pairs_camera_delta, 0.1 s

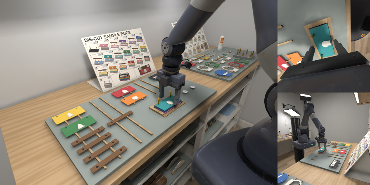R 130 25 702, 2 87 50, 68 35 -64, 67. Base. Camera 428, -2 -87 -50

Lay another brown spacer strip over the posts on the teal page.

position x=-2 y=-19 z=-12 | base forward=+0 left=+0 turn_left=+0.0
